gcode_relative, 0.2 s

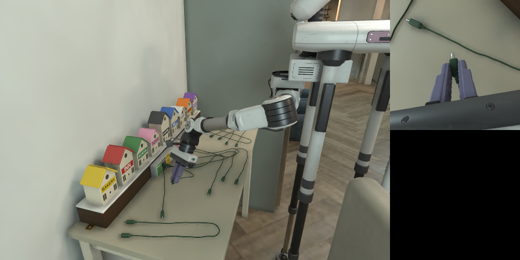R 626 339 70, 24 45 -86, 87 -48 0, 12. Base. Camera 257 1086 642, 32 -86 -40, -94 -34 -3

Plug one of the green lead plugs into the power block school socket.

G91 G1 X13.6 Y-26.0 Z1.1 A0.2 B0.1 C-15.8 S0.0
